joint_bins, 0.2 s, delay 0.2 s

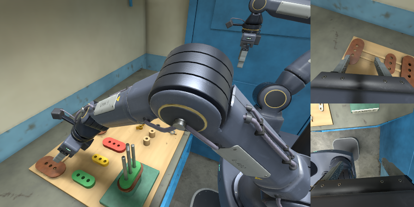R joints -3 -30 -3 113 -22 97 -2, 199 -320 288, 0 0 -100, 0 -100 0, 110. L joints 6 42 5 86 -79 26 -109, 677 291 87, 64 19 -74, 28 -96 -1, 70. Torso joints 500. Base. Camera 250 502 534, 34 -76 -56, -91 -42 2

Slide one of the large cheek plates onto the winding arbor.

128 128 128 128 128 128 128 255 155 138 159 113 148 128 68 162 128 128 128 128
